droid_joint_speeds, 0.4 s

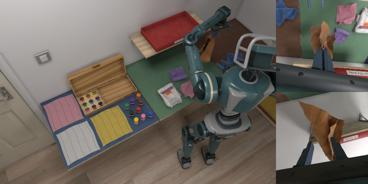R joints -8 42 -38 128 -48 -22 73, 409 -98 232, 87 50 -6, -50 87 -1, 44. L joints 103 3 -81 65 96 -105 77, 504 -19 431, 3 2 -100, -24 97 1, 2. Torso joints 463. Base. Camera -598 735 1570, 53 -10 -84, -17 -99 2

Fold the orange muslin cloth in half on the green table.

[-0.05, -0.06, 0.04, -0.03, -0.09, 0.10, 0.04, 0.60, 0.00, -0.08, 0.03, -0.12, -0.03, -0.01, -0.48, 0.95, 0.000, 0.000, 0.000, 0.000]
